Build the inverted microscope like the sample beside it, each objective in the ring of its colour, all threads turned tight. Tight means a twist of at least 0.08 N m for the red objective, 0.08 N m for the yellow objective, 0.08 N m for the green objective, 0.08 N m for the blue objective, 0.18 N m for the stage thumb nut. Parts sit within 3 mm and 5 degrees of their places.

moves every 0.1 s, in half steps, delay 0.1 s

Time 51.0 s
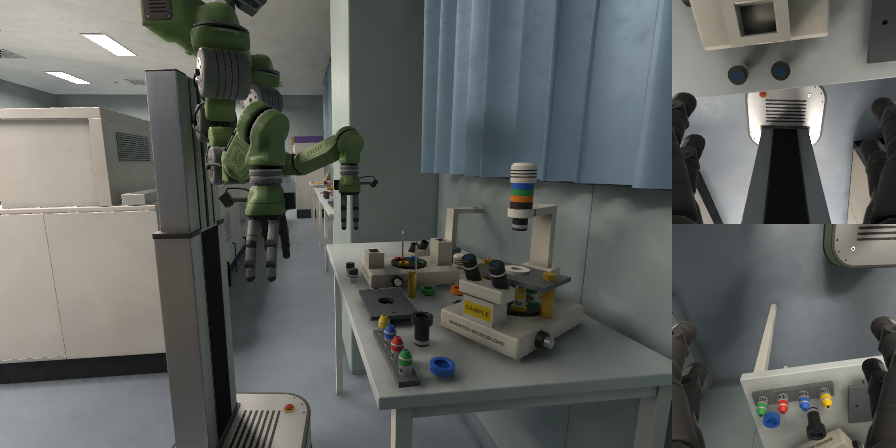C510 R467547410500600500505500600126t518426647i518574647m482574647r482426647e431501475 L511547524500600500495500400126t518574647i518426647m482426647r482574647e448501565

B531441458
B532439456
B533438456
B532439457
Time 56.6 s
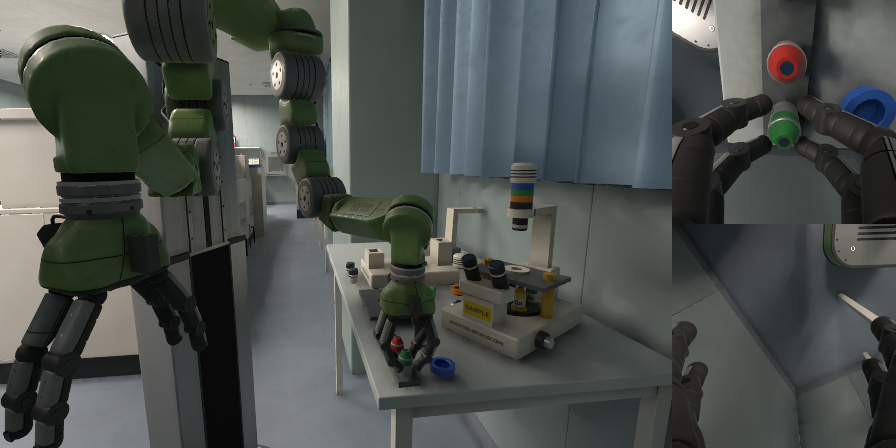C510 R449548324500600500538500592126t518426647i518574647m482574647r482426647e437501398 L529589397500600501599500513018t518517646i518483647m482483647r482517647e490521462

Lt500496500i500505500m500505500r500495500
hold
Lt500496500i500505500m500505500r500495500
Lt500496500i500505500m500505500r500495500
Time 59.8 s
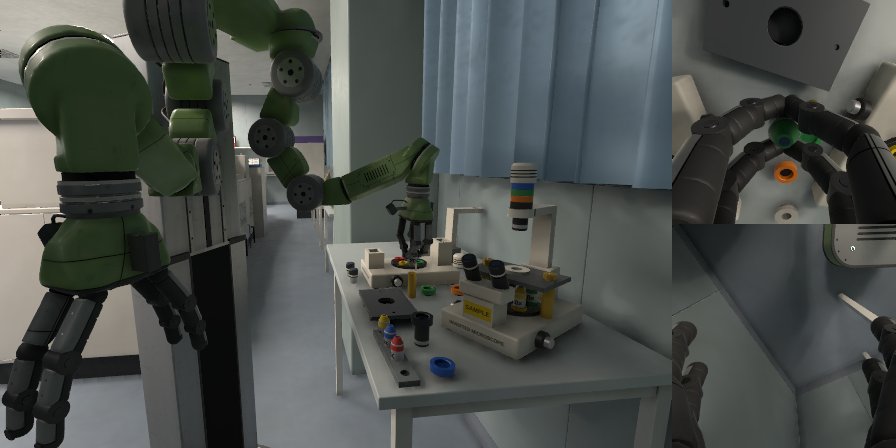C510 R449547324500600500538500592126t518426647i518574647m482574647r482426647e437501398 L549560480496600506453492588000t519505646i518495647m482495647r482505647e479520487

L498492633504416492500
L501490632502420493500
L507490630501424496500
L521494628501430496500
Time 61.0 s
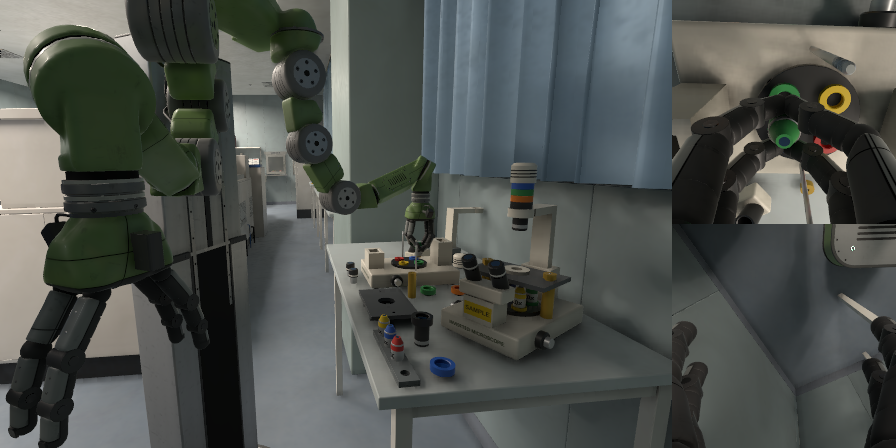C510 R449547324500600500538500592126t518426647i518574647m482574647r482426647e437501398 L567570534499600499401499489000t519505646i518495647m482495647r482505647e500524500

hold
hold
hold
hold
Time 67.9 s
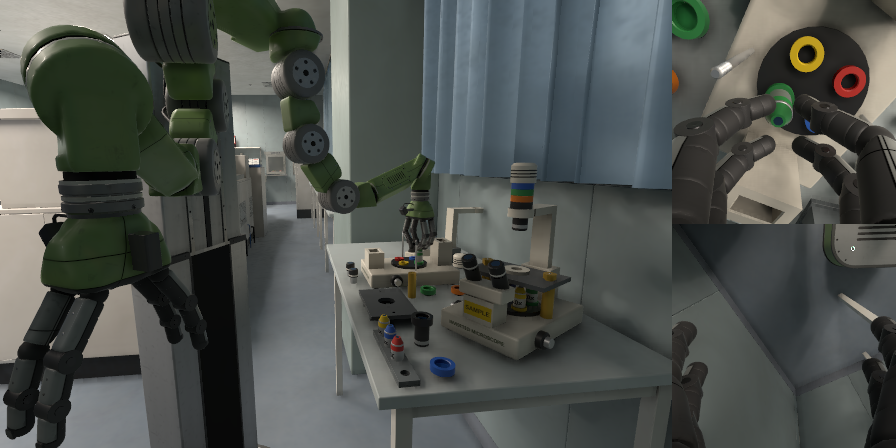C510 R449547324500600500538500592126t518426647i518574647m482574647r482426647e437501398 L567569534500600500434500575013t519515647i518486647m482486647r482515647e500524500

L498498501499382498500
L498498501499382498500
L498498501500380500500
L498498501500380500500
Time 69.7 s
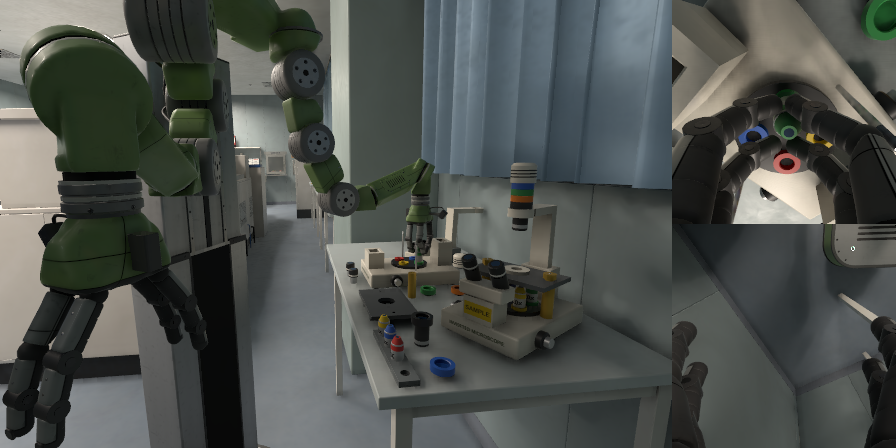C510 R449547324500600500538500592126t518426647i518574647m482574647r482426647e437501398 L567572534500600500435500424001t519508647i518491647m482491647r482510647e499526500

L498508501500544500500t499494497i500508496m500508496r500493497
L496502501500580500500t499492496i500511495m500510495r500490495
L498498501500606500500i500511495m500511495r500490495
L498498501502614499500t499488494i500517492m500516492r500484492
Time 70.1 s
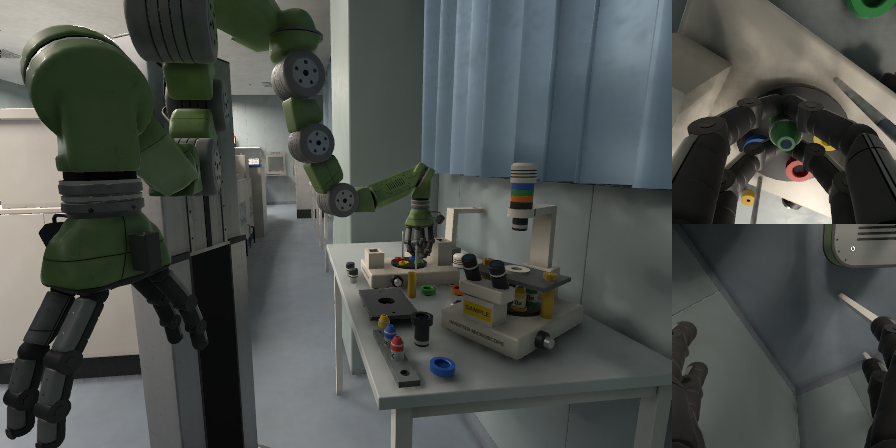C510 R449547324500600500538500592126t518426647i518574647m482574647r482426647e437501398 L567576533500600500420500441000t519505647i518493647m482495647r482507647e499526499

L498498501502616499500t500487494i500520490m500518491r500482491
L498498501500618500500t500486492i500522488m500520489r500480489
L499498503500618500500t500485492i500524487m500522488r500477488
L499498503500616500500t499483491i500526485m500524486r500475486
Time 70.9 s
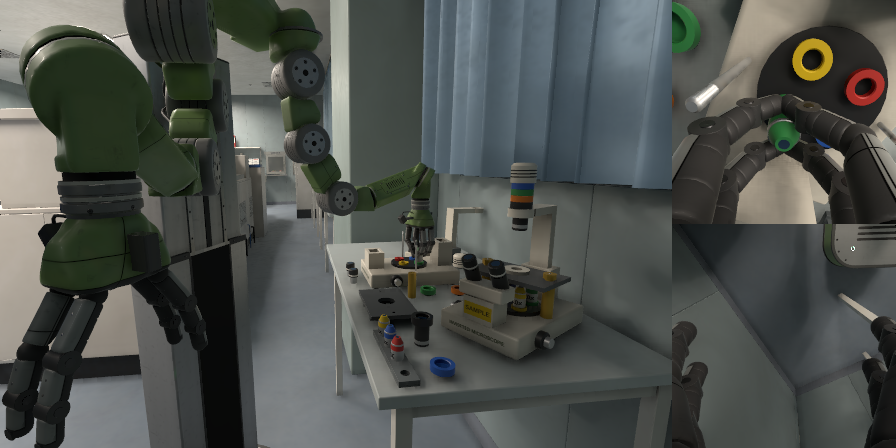C510 R449547324500600500538500592126t518426647i518574647m482574647r482426647e437501398 L567576533500600500459500591000t519503646i518493647m482496646r482506646e499525499

L500498500500616500500
L498496501500616500500i500526486
L498498501500616500500
L498498501499616498500t500484491
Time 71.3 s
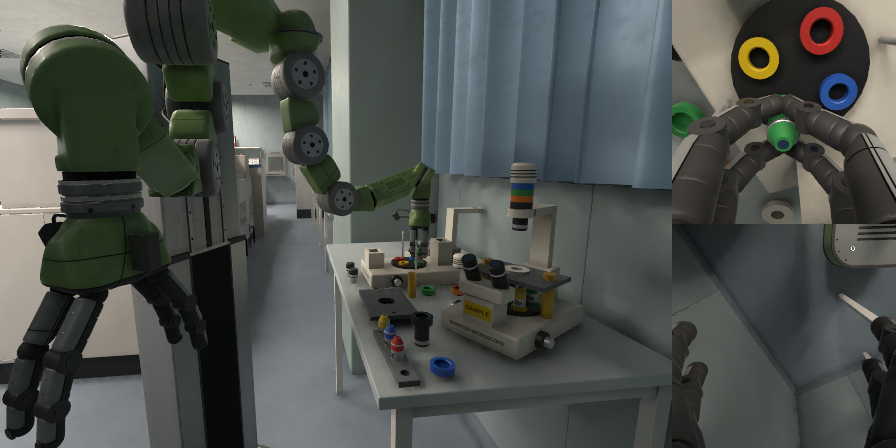C510 R449547324500600500538500593126t518426647i518574647m482574647r482426647e437502398 L567576533500600500540500591000t519503646i518493647m482496646r482506646e499525499

L497498499499618498500
L497498499500616500500
L498498501500616500500
L498498501500616500500
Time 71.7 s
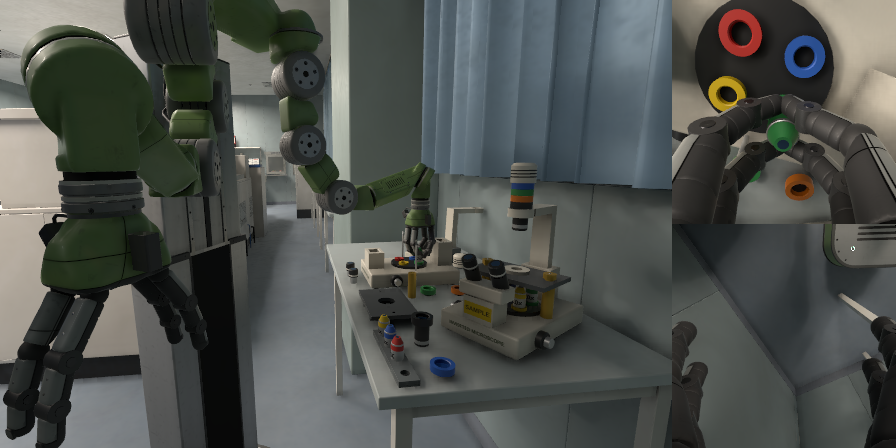C510 R449547324500600500538500592126t518426647i518574647m482574647r482426647e437502398 L567576533500600500595500530000t519503646i518493647m482496646r482506646e499524499

L496498501500616500500
L496498501501618497500
L496498501499616498500
L496498501500616500500i500525486
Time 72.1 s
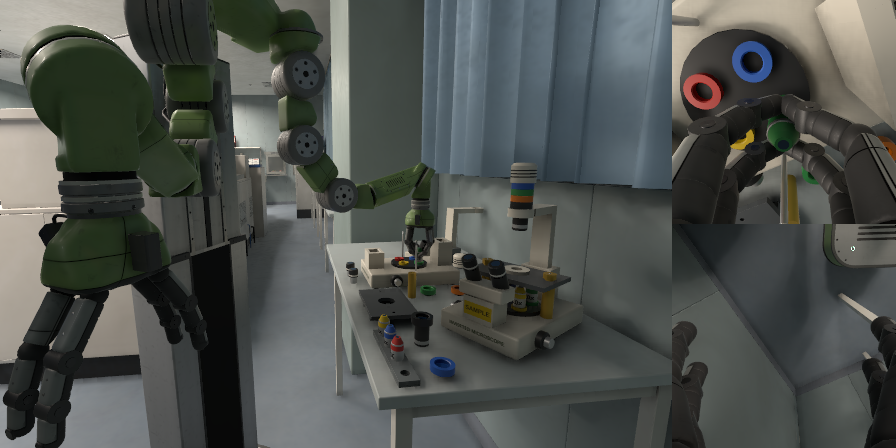C510 R449547324500600500538500592126t518426647i518574647m482574647r482426647e437502398 L567576533500600500586500449000t519503646i518493647m482496646r482506646e498523499

L498498501500616500500
L498498501500618500500
L498498501500592500500
L498498501500546500500
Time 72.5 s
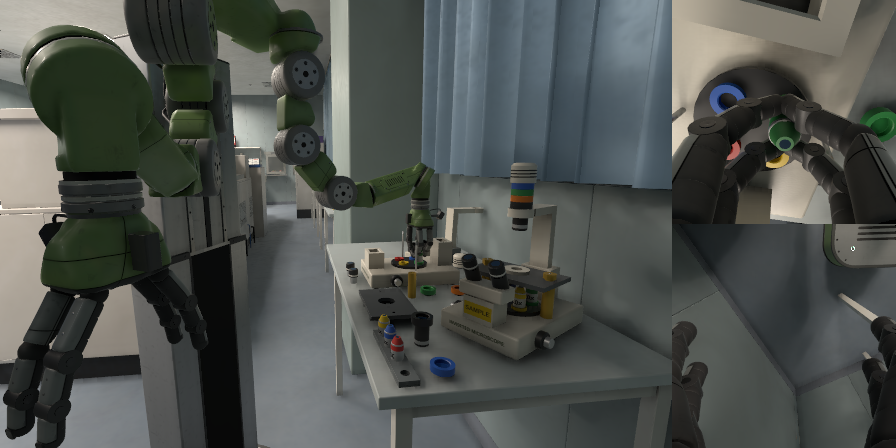C510 R449547324500600500538500592126t518426647i518574647m482574647r482426647e437502398 L567576533500600500518500402000t519503646i518493647m482496646r482506646e498521499

Lt499487493i500522488m500520489r500480489
Lt499489495i500519491m500517492r500483492
Lt499489494m500517491
Li500518491r500484492
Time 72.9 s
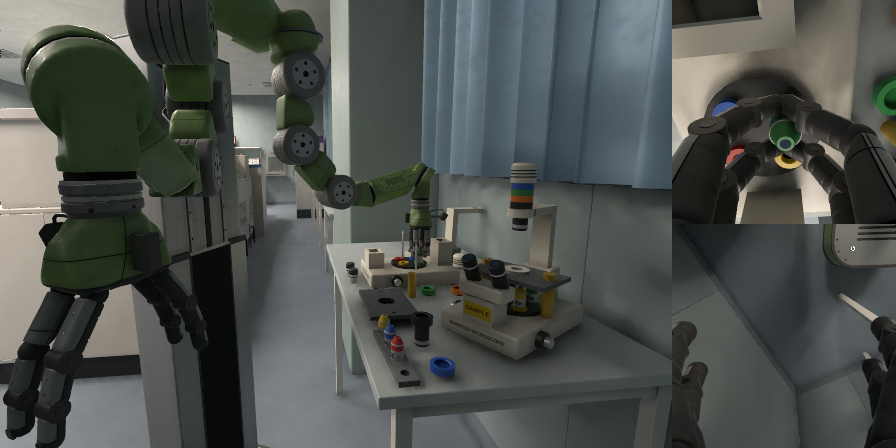C510 R449547324500600500538500592126t518426647i518574647m482574647r482426647e437502398 L567575533500600500498500400000t519504647i518493647m482495647r482506646e498520499

Lt500490495i500517492m500515493r500485493e498518501
L496498499t500489495i500518491m500516492r500484492
Lr500483492
Lr500484492
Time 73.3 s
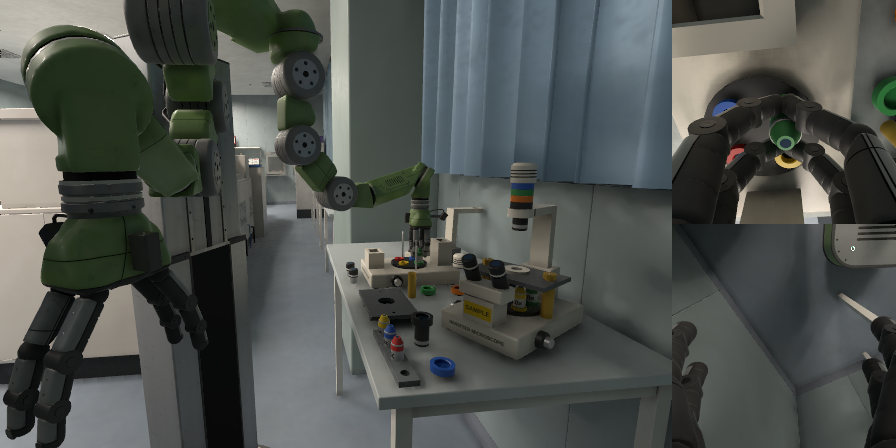C510 R449547324500600500538500592126t518426647i518574647m482574647r482426647e437502398 L567575533500600500499500400000t519504647i518493647m482495647r482506646e498522499

hold
Lt499490495i500516492m500514493r500486493
L498496501t499491495
L497488503t499495496i500510494m500509495r500491495
L497478505499492498500t499504499i500500498m500498498r500501498
L497472505499452498500t499509500i500493500m500491500r500507500
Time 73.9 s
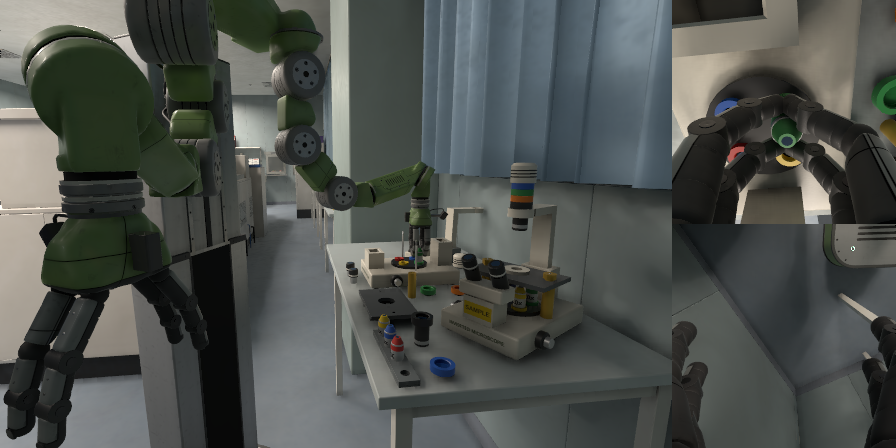C510 R449547324500600500538500592126t518426647i518574647m482574647r482426647e437502398 L567574534500600500499500400000t519505646i518494646m482495646r482507646e498521499

L497470503500410500500i500492501m500491501r500507501
L497476503500388500500t500507501m500493501r500507501
L498486501500382500500t500503500r500503500
L500494500500382500500t500501500i500499500r500501500
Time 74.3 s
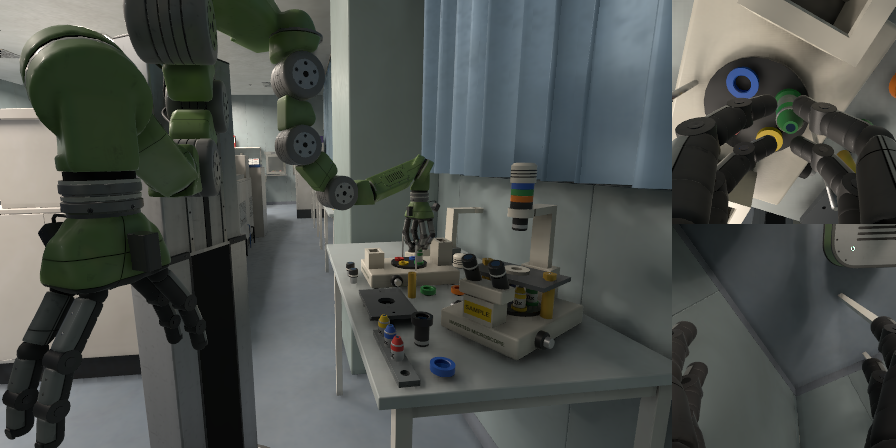C510 R449547324500600500538500592126t518426647i518574647m482574647r482426647e437502398 L566569534501600500559500420012t518514647i518486647m482487647r482514647e499521500

L500498500500382500500
L498498501500382500500
L497500499500382500500
L497498499498382501500
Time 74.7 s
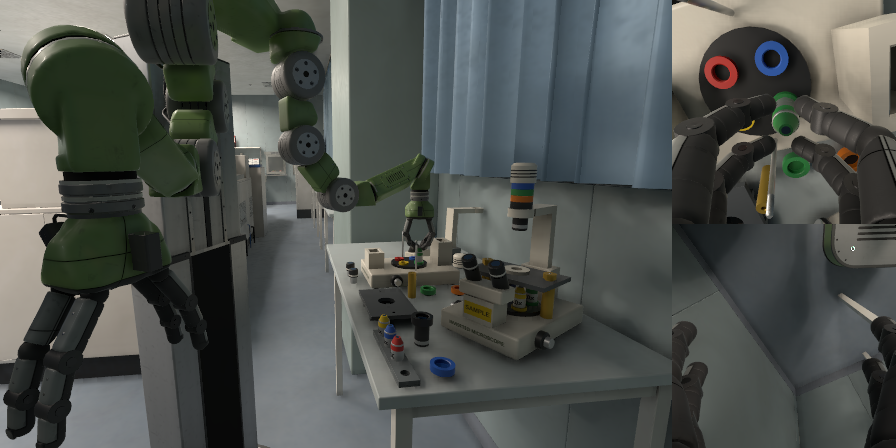C510 R449547324500600500538500592126t518426647i518574647m482574647r482426647e437502398 L567569534500600500600500493013t518515647i518486647m482486647r482514647e499523500

L497498499500382500500
L498500501500382500500
L498498501500382500500
L498498501500382500500
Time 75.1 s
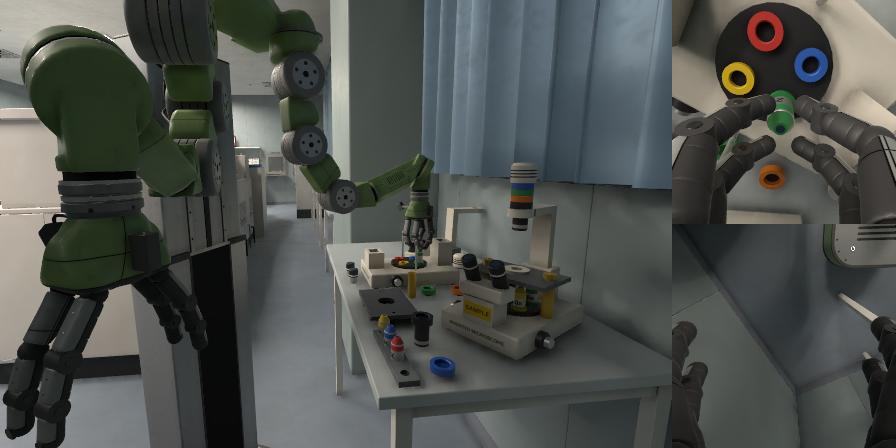C510 R449547324500600500538500592126t518426647i518574647m482574647r482426647e437502398 L567569534500600500571500571013t518515647i518486647m482486647r482514647e500524500

L498498501500382500500
L497500499500382500500
L497500499500380500500
L500498500500382500500
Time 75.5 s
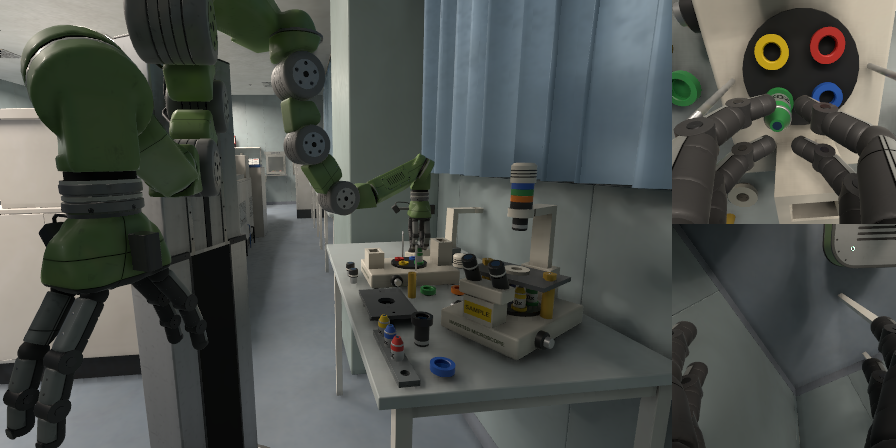C510 R449547324500600500538500592126t518426647i518574647m482574647r482426647e437502398 L566569534500600500503500600013t518515647i518486647m482486647r482514647e500525500

L498498501499382498500
L498500501499382498500
L498498501500382500500
L498498501500382500500
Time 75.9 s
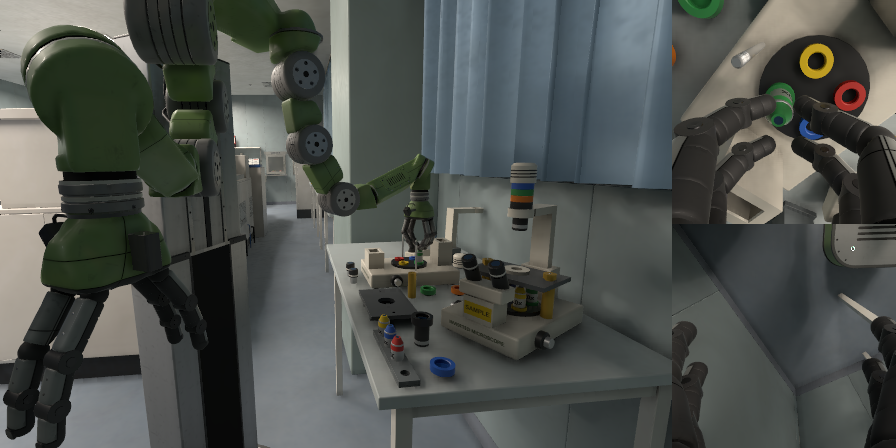C510 R449547324500600500538500592126t518426647i518574647m482574647r482426647e437502398 L567569534500600500419500559013t518515647i518486647m482486647r482514647e500526500

L497498499500382500500
L497498499500382500500
L497498499500382500500
L498500501499382498500
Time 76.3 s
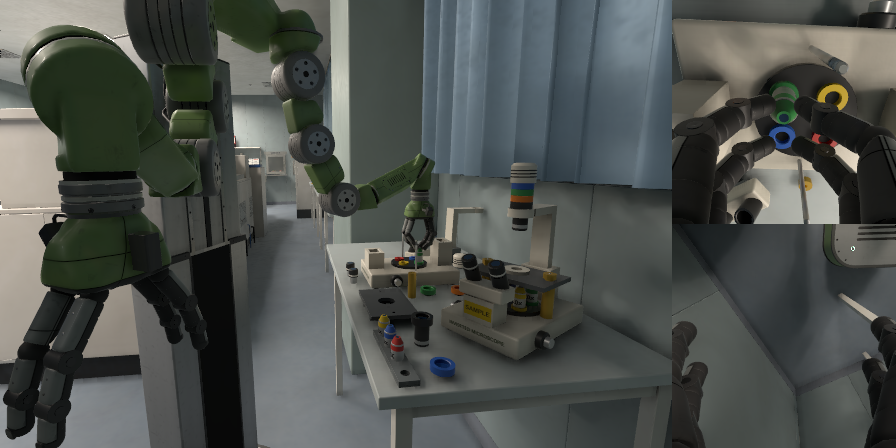C510 R449547324500600500538500592126t518426647i518574647m482574647r482426647e437502398 L567569534500600500402500478013t518515647i518486647m482486647r482514647e500526500

L498498501499388498500
L498498501500428500500
hold
hold
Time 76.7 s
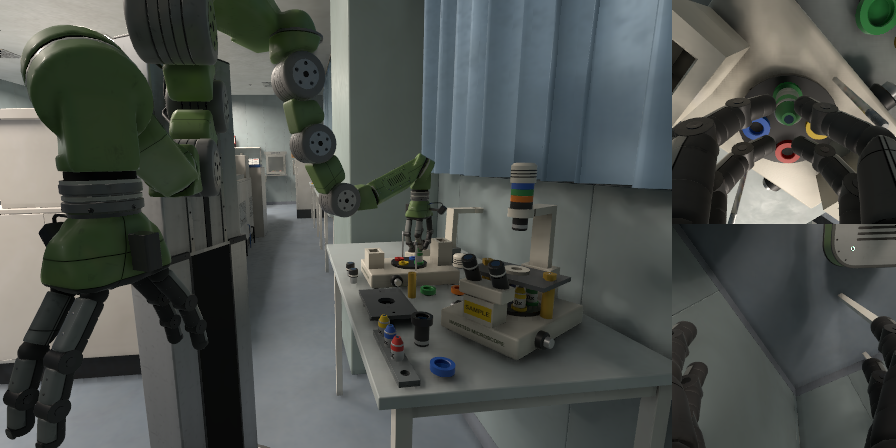C510 R449547324500600500538500592126t518426647i518574647m482574647r482426647e437502398 L567569534500600500435500424013t518515647i518486647m482486647r482514647e500526500

hold
L497510499499500498500t500495500i500505500m500505500r500495500
L497522499
L498528494t500495500i500505500m500505500r500495500
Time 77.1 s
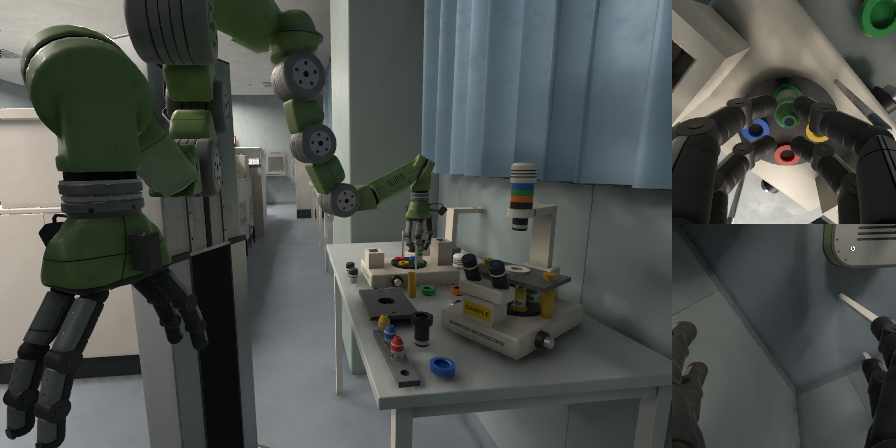C510 R449547324500600500538500592126t518426647i518574647m482574647r482426647e437502398 L567570534500600500435500424008t518512647i518488647m482488647r482512647e500526500

L498524494500502500500t500495500i500506500m500505500r500495500
L497520497500512500500t500495500i500506500m500505500r500495500
L497510499500528500500t500499499i500502499m500501499r500499499
L496504501500562500500t500494497i500509496m500509496r500491496
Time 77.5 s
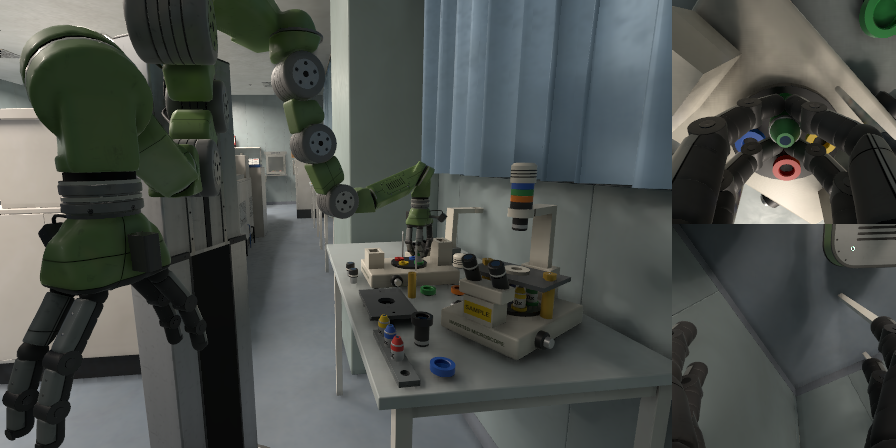C510 R449547324500600500538500592126t518426647i518574647m482574647r482426647e437502398 L567575533500600500431500428000t518507647i518493647m482493647r482507647e499527500

L496500501502594499500t500491496i500513494m500513494r500487494
L496498501502612499500t500490496i500515493m500514494r500485494
L496498501500618500500t500489495i500517491m500516492r500484492
L498498501500618500500t500488494i500520490m500518491r500482491
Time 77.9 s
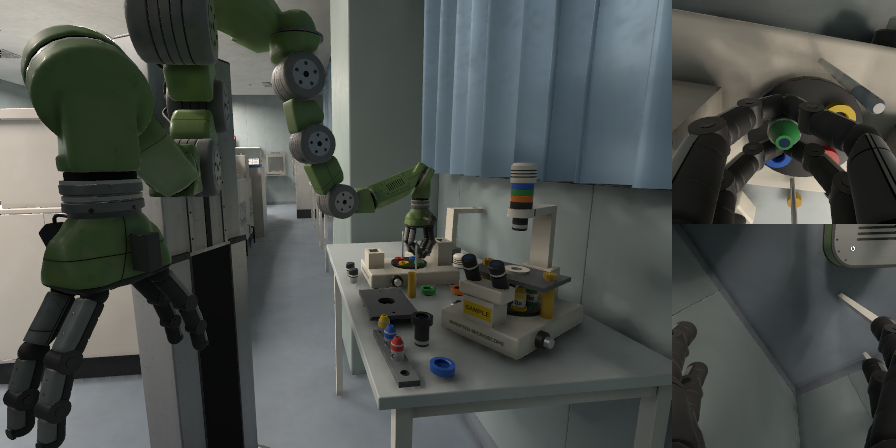C510 R449547324500600500538500592126t518426647i518574647m482574647r482426647e437502398 L567575533500600500401500487000t519505646i518494647m482494646r482506646e499527499

L499498503500616500500t500487493i500522488m500520489r500480489
L499498503500616500500t499485493i500524487m500522488r500478488
L498498501500616500500t499485492i500525486m500523487r500476487
L498498501500616500500
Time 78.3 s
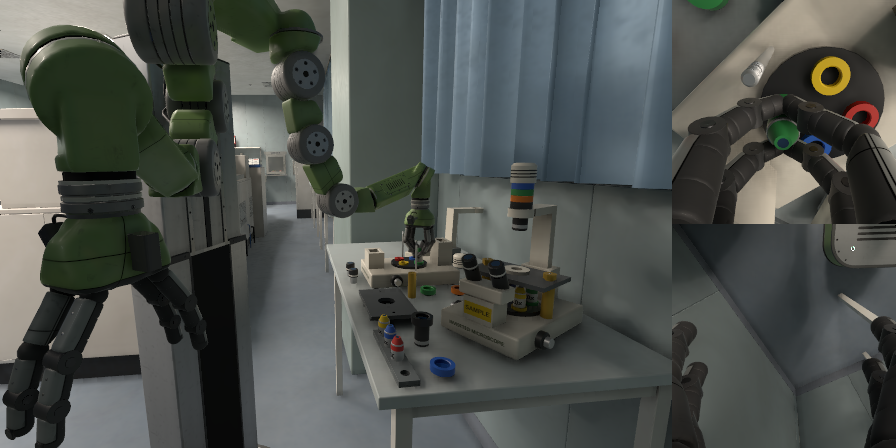C510 R449547324500600500538500592126t518426647i518574647m482574647r482426647e437502398 L567575533500600500425500566000t519504646i518494646m482495646r482505646e499526499

L498498501500616500500r500477487
L498498501500616500500
L500498500499618498500
L498498501499616498500
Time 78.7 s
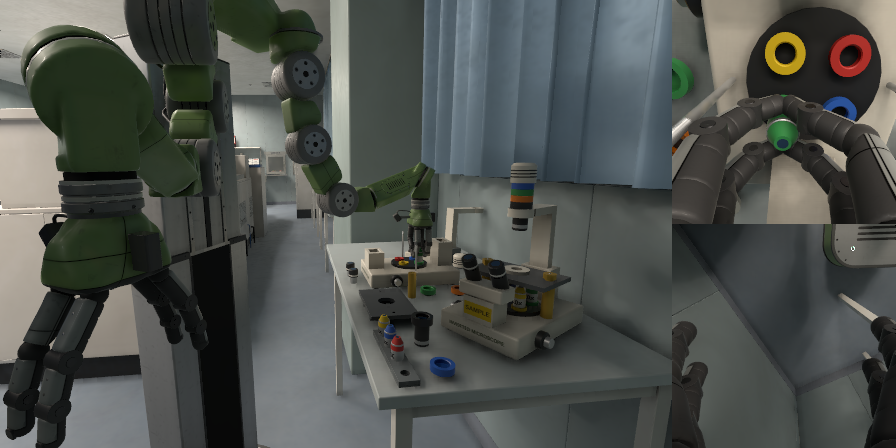C510 R449547324500600500538500593126t518426647i518574647m482574647r482426647e437502398 L567575533500600500499500600000t518504646i518494646m482495646r482505646e499526499

L497498499502616499500
L497498499502616499500
L497498499500618500500
L496498499500616500500
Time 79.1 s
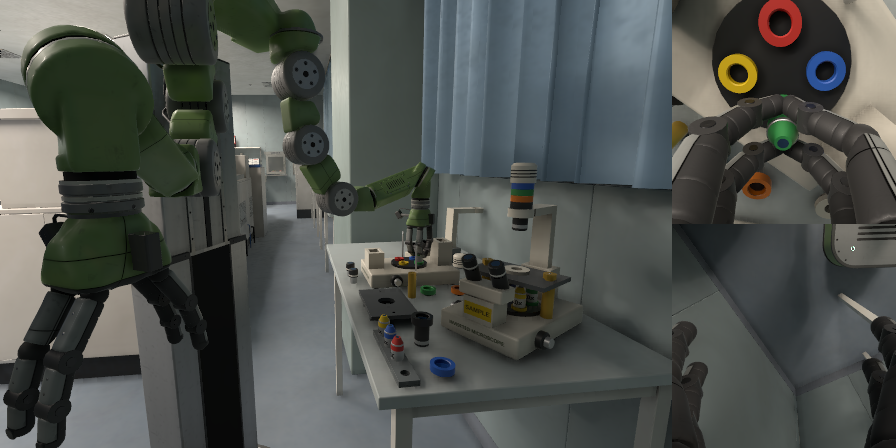C510 R449547324500600500538500592126t518426647i518574647m482574647r482426647e437502398 L567575533500600500575500567000t518504646i518494646m482495646r482505646e499525499

L496498499500616500500
L496498499500616500500
L496498501500616500500
L496498501500616500500
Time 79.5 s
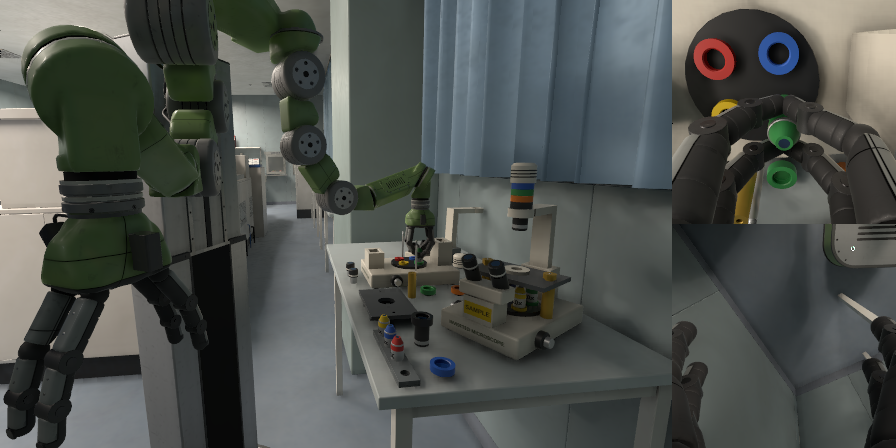C510 R449547324500600500538500592126t518426647i518574647m482574647r482426647e437502398 L567575533500600500599500488000t518504646i518494646m482495646r482505646e499524499

L496498501500616500500
L496498501499616498500
L496498501499616498500
L496498501500618500500
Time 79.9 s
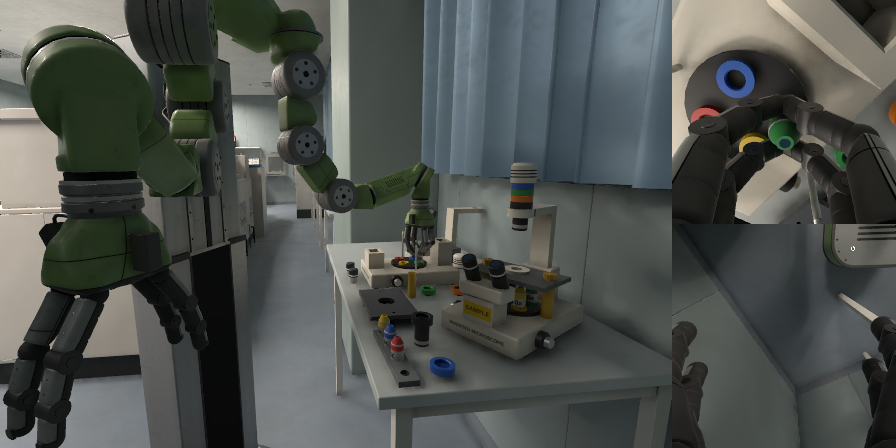C510 R449547324500600500538500592126t518426647i518574647m482574647r482426647e437502398 L567575533500600500558500418000t519504646i518494646m482495646r482505646e498523499

L498498501500610500500
L497498499500570500500
hold
hold
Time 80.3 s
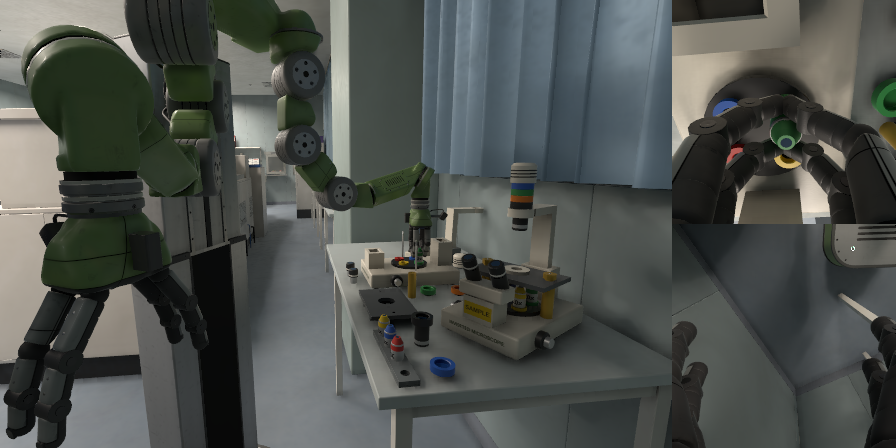C510 R449547324500600500538500592126t518426647i518574647m482574647r482426647e437502398 L567575533500600500498500400000t519504646i518494646m482495646r482505646e498522499

hold
L496488501t500487493i500522488m500521489r500480489
L497478505500492500500t500496497i500511494m500509495r500491495
L498470507500452500500t500506500i500497499m500496500r500504500
L497470505500408500500t499509501i500491501m500491501r500509501
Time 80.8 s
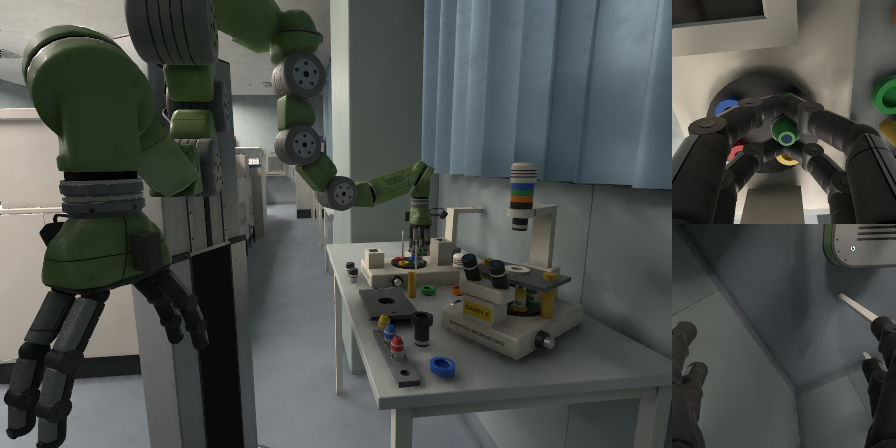C510 R449547324500600500538500592126t518426647i518574647m482574647r482426647e437502398 L567574534500600500500500400000t519505646i518494646m482495646r482505646e498521499

L497478503500386500500i500492501
L498488501500382500500i500494501
L500492500500382500500
L500496500500382500500
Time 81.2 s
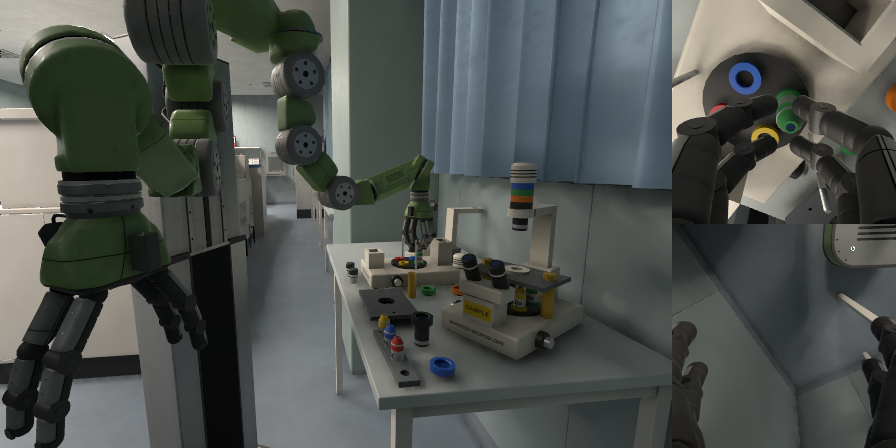C510 R449547324500600500538500592126t518426647i518574647m482574647r482426647e437502398 L566569534500600500568500427011t518514647i518487647m482487647r482513647e499521500

L498498501500382500500
L496500499500382500500
L497498499500382500500
L497498499500382500500
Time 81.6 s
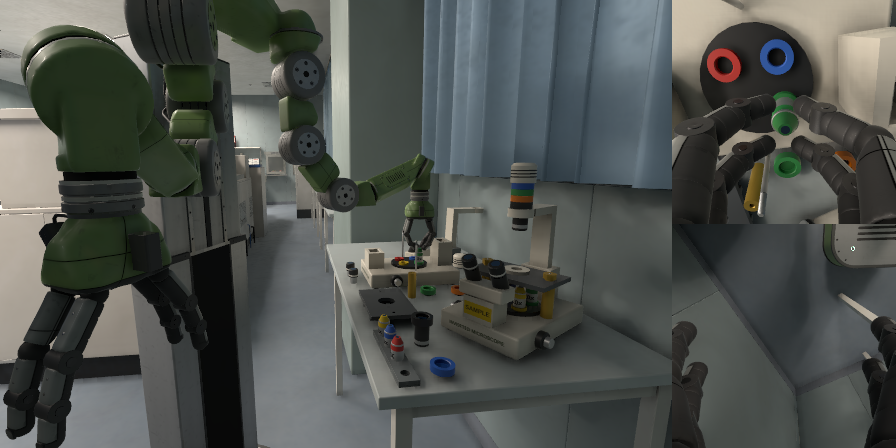C510 R449547324500600500538500592126t518426647i518574647m482574647r482426647e437502398 L567569534500600500600500503012t518514647i518486647m482486647r482514647e500523500

L498500501500382500500
L498500501500382500500
L498500501500382500500
L500498500500382500500
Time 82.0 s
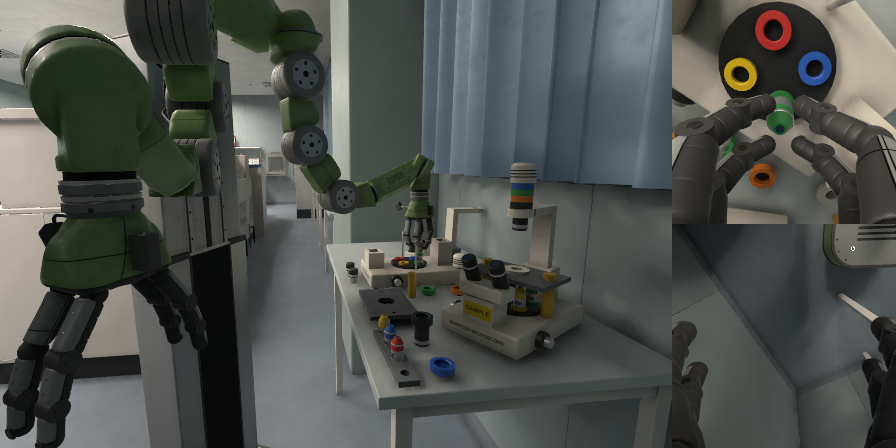C510 R449547324500600500538500592126t518426647i518574647m482574647r482426647e437502398 L566569534500600500563500578012t518514647i518486647m482486647r482514647e500524500

L498498501500382500500
L497498499500382500500
L497498499500382500500
L497498499500382500500
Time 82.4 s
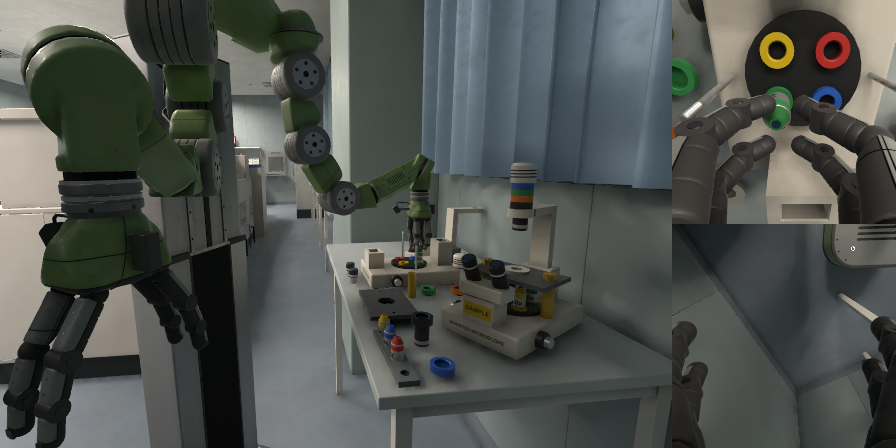C510 R449547324500600500538500592126t518426647i518574647m482574647r482426647e437502398 L567569534500600500482500598012t518514647i518486647m482486647r482514647e500525500

L498500501500380500500
L500498500499380498500
L498498501499382498500
L496498501500382500500
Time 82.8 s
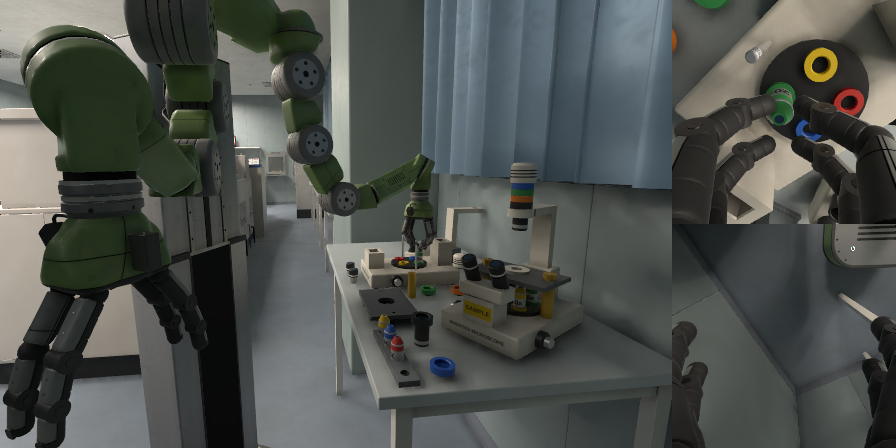C510 R449547324500600500538500592126t518426647i518574647m482574647r482426647e437502398 L567569534500600500413500550012t518514647i518486647m482486647r482514647e500526500

L498498501500382500500
L497500499500382500500
L497500499500382500500
L498498501499390498500
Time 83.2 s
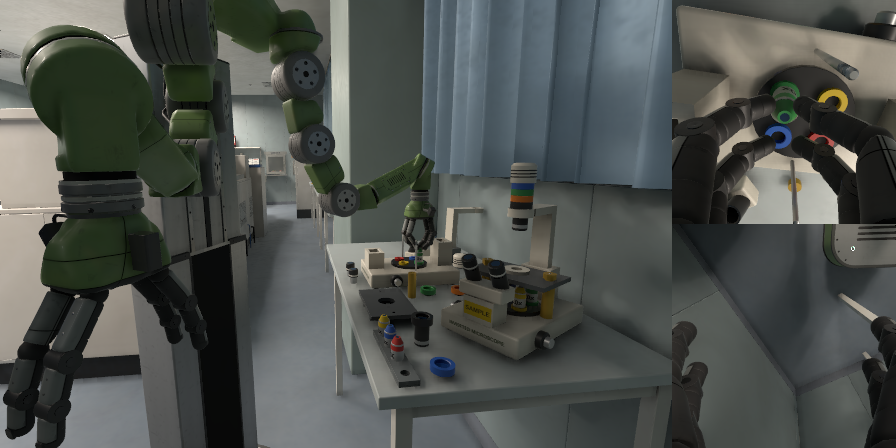C510 R449547324500600500538500592126t518426647i518574647m482574647r482426647e437502398 L566569534500600500405500467012t518514647i518486647m482486647r482514647e500526500

L498498501499430498500
L498498501500472500500
hold
hold
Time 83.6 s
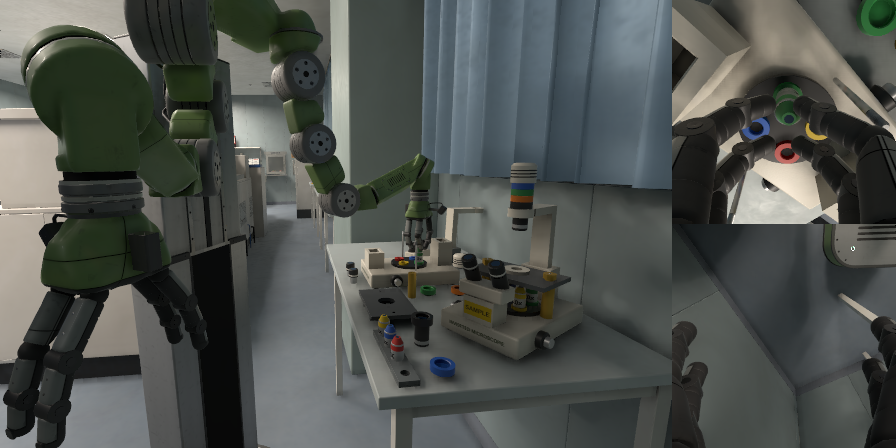C510 R449547324500600500538500592126t518426647i518574647m482574647r482426647e437502398 L567569534500600500435500424012t518514647i518486647m482486647r482514647e500526500

L497510499t500496500i500503500m500504500r500496500
L497522499t500494500i500506500m500506500r500494500
L498528494t500494500r500494500
L499526492499502498500t500494500i500506500m500506500r500493500
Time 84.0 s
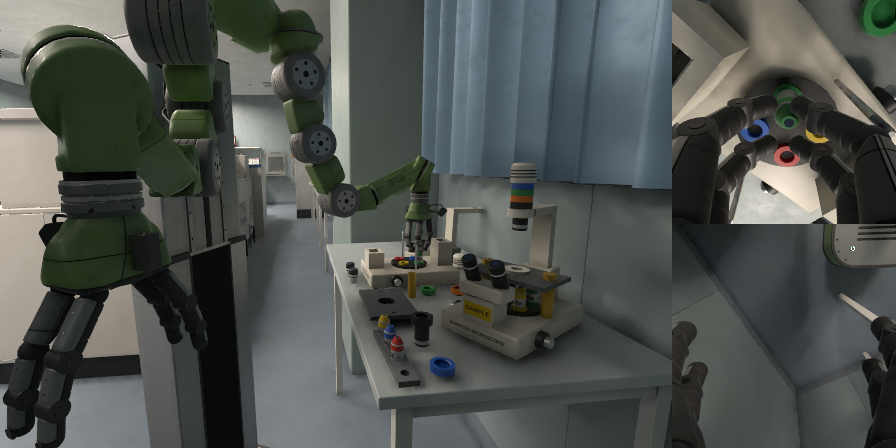C510 R449547324500600500538500592126t518426647i518574647m482574647r482426647e437502398 L567571534500600500435500424007t518511647i518488647m482488647r482512647e500527500

L497520497500510500500t500495500i500506500m500506500
L496510501500528500500t500495498i500508497m500508497r500492497
L496504501500562500500t500489495i500516493m500516493r500484492
L496502501500596500500t500484492i500522488m500522488r500477487
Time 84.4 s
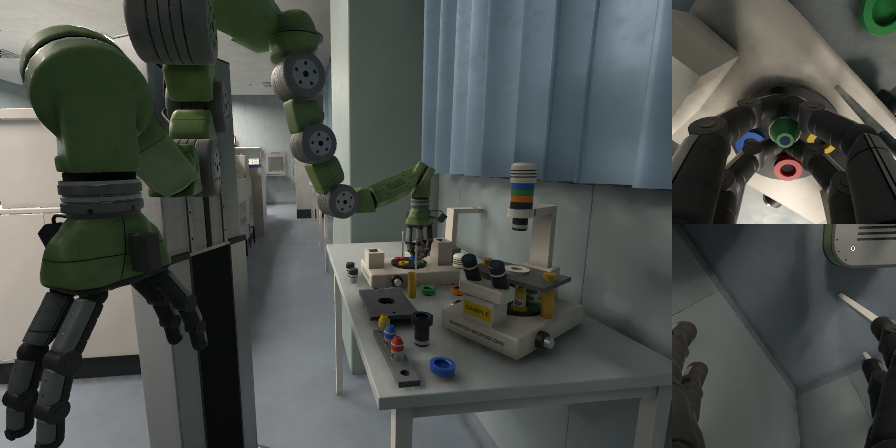C510 R449547324500600500538500592126t518426647i518574647m482574647r482426647e437502398 L567575533500600500428500430000t519506647i518493647m482494647r482507648e499527499

L496500501500614500500t500484492i500524487m500523487r500476487
L496498501500616500500t500484491i500526485m500524486r500474485
L498498501500616500500t499485492i500524487m500523487r500476487
L499498503502618499500
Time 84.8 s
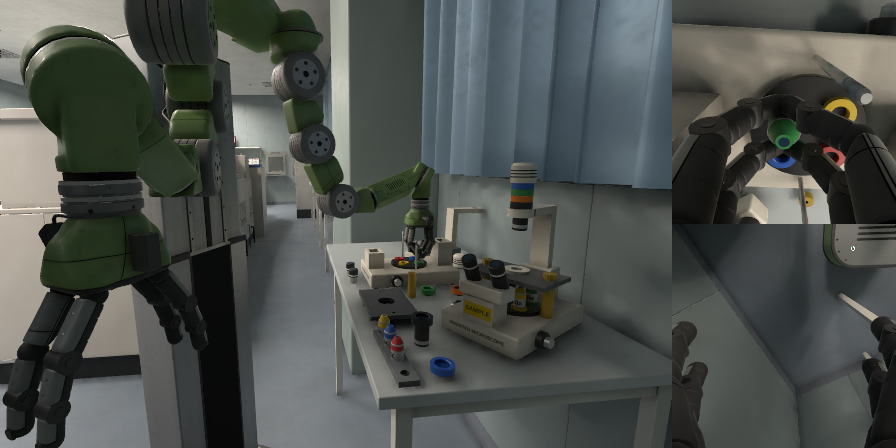C510 R449547324500600500538500592126t518426647i518574647m482574647r482426647e437502398 L567575533500600500401500487000t519504646i518494647m482495647r482505647e499527499

L499498503500618500500i500525486r500476486
L498498501500616500500r500476487
L498498501500616500500t500485492
L498498501499616498500
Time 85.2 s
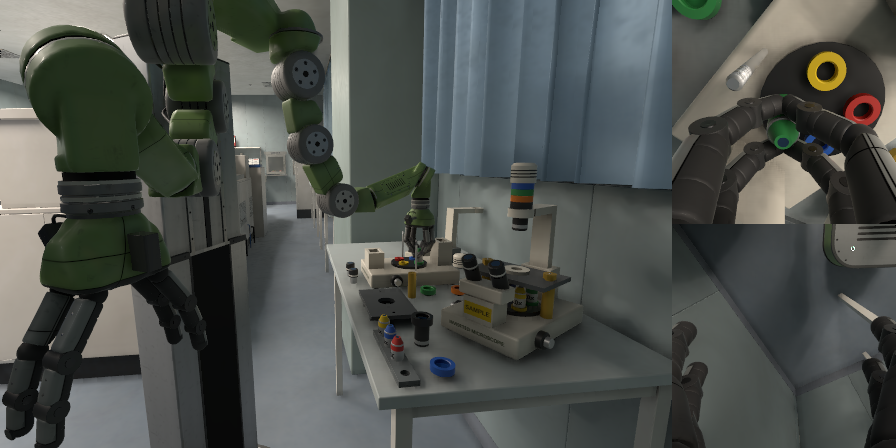C510 R449547324500600500538500592126t518426647i518574647m482574647r482426647e437502398 L567575533500600500432500574000t519504646i518494647m482495647r482505647e499526499

L498498501500616500500i500524487r500477487
L498498501500616500500
L498498501500616500500e500502500
L497498499500618500500
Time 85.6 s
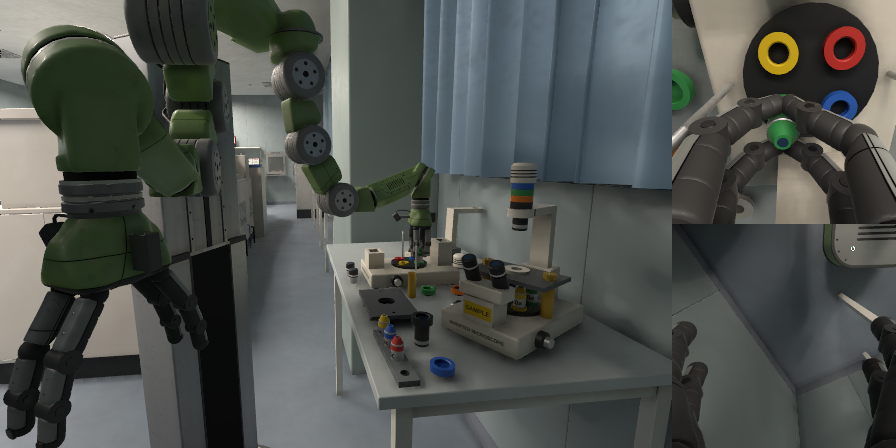C510 R449547324500600500538500593126t518426647i518574647m482574647r482426647e437502398 L567575533500600500510500600000t519504646i518494647m482495647r482505647e499526499

L497498499500616500500
L496498499499616498500
L496498501499616498500
L496498501502616499500
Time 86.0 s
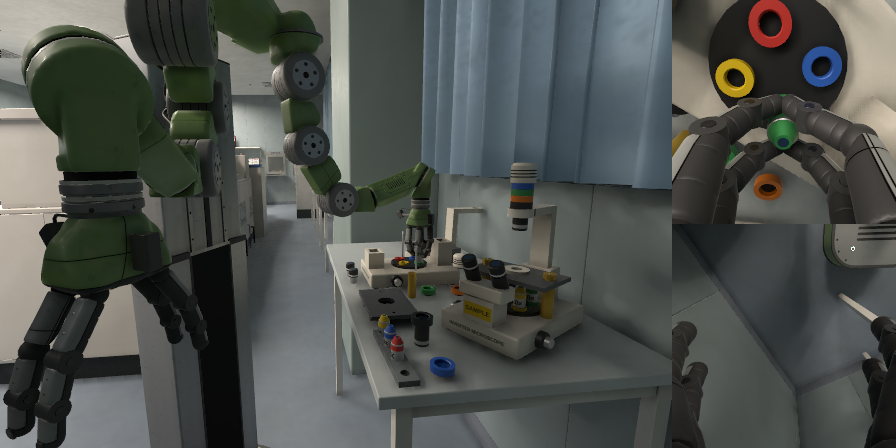C510 R449547324500600500538500593126t518426647i518574647m482574647r482426647e437502398 L567575533500600500581500558000t519504646i518494647m482495647r482505647e499526499

L496498499502616499500
L496498501500616500500
L496500501500616500500
L498498501500616500500
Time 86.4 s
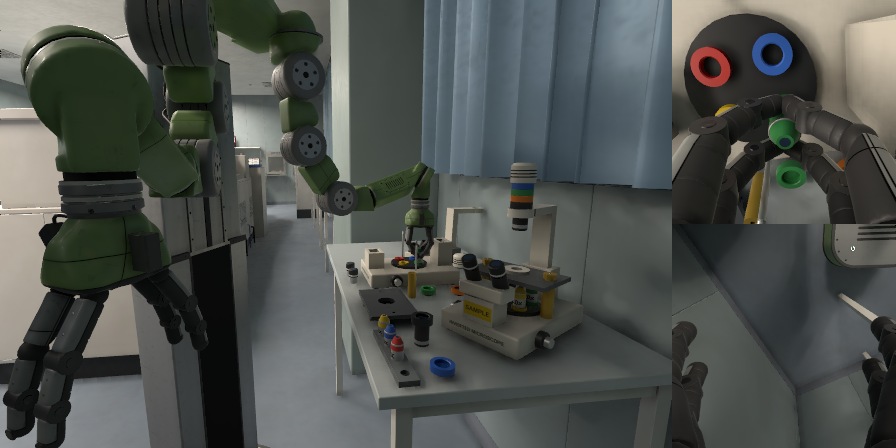C510 R449547324500600500538500592126t518426647i518574647m482574647r482426647e437502398 L567575533500600500598500478000t519504646i518494647m482495647r482505647e498525499

L498498501500616500500
L498498501500616500500
L498500501500616500500
L498500501500610500500
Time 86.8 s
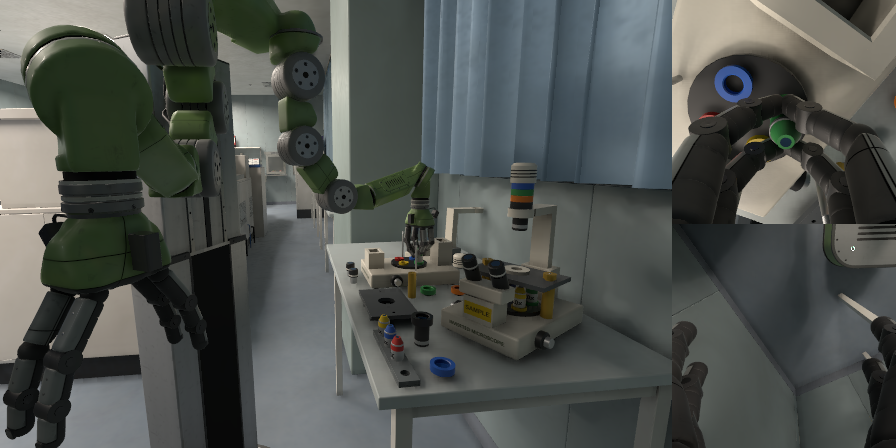C510 R449547324500600500538500593126t518426647i518574647m482574647r482426647e437502398 L567575533500600500557500418000t519504646i518494647m482495647r482505647e498523499

L497498499499570498500
L496498499499526498500
L496498501500504500500t499488493i500521489m500519489r500480489
Lt499486493i500523488m500522488r500478488
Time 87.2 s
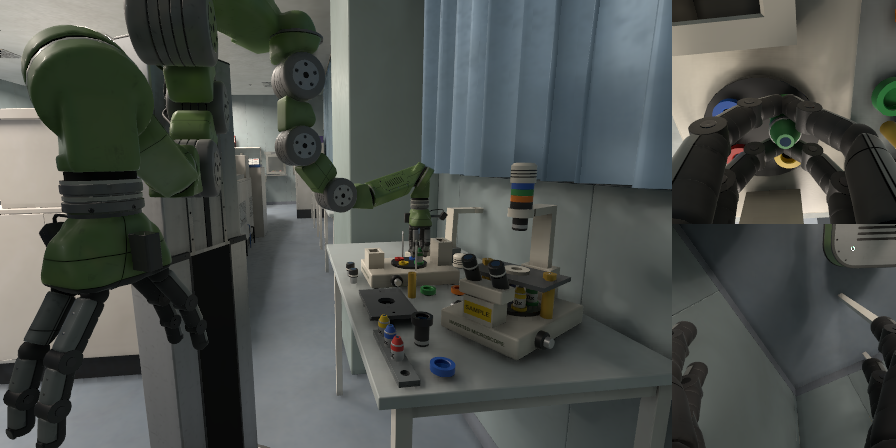C510 R449547324500600500538500592126t518426647i518574647m482574647r482426647e437502398 L567575533501600500498500400000t519504646i518494647m482495647r482505647e498523499

Lt499485492i500525486m500523487r500476486
L496496499t500484491m500524486
L496486501499500503500t500492495i500516491m500515491r500484491
L496476506499492504500t500507499i500498497m500497498r500503497
